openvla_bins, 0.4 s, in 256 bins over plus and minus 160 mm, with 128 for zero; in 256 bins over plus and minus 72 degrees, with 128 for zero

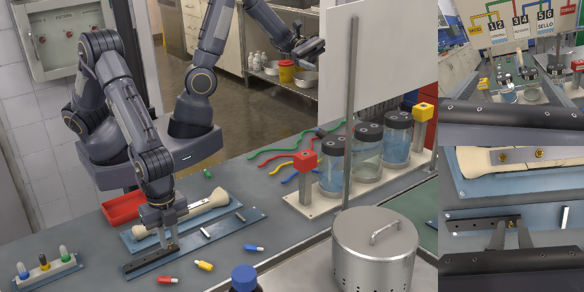R -124 237 1079, 9 88 47, 86 -31 41, 20. L 354 -284 1408, 48 44 -76, -83 52 -22, 110. Base. Camera 741, -9 -88 -47

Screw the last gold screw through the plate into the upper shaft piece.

128 128 128 128 128 128 0 128 128 128 128 128 128 255 128 128 128
